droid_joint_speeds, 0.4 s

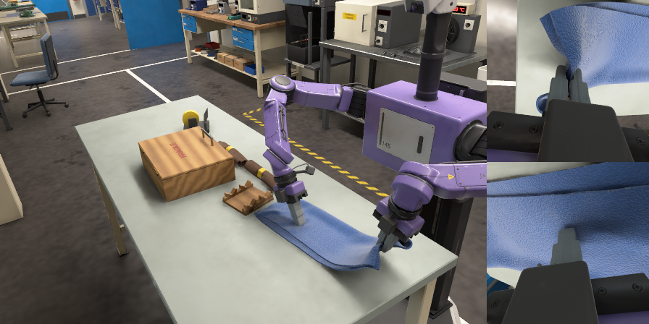R joints 107 36 64 99 -42 -64 60, 497 -48 902, -5 42 -91, 11 -90 -42, 0. L joints 136 62 49 114 -36 -87 70, 456 232 987, 1 -25 -97, 5 -97 25, 7. Torso joints 705. Base. Camera 1082 708 1644, -42 -77 -48, -86 51 -8

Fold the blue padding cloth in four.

[0.00, 0.00, 0.00, 0.00, 0.00, 0.00, 0.00, 1.00, 0.14, -0.45, 0.13, -0.18, 0.35, -0.04, 0.23, 0.94, 0.000, 0.000, 0.000, 0.000]
